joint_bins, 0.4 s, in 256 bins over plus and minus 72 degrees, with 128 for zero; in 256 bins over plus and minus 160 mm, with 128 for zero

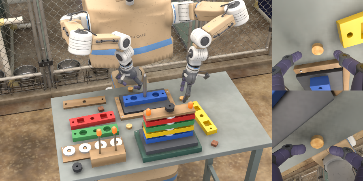R joints 110 3 -103 127 -58 11 -15, 202 -41 880, -16 14 -98, -64 -77 0, 41, tips 0 -29 130, 0 28 130. L joints 118 35 -118 122 -57 15 -13, 332 186 895, -4 -20 -98, 98 -17 0, 63, tips 0 40 146, 0 -39 147. Torso joints 446. Base. Camera 1748 -357 2168, -75 17 -64, 22 97 -1

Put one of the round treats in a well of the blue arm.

128 128 128 127 128 128 128 81 128 128 128 128 128 128 128 127 128 127 128 128 128 128 128 128 128 128 128 128 128 128 128 128
